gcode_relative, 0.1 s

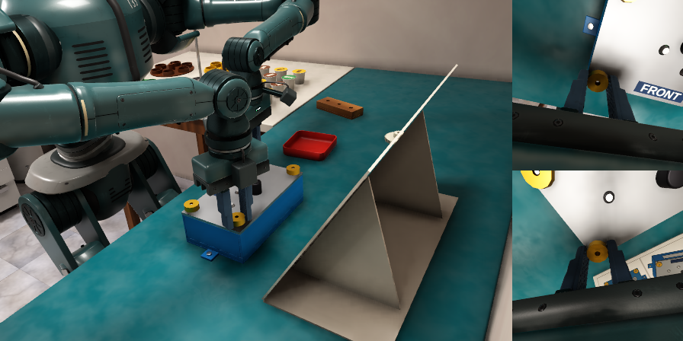R 447 -97 85, 0 0 -100, 35 94 0, 26. L 349 95 85, 0 0 -100, 6 -100 0, 26. Base. Camera 806 -548 487, -50 72 -49, 84 54 -7

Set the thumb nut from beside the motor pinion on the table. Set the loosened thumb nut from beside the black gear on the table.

T1 G91 G1 X0.1 Y0.1 Z0.0 A-0.1 B0.4 C11.5 S18.1
T2 G91 G1 X-0.1 Y-0.3 Z1.1 A0.0 B0.1 C12.3 S17.8
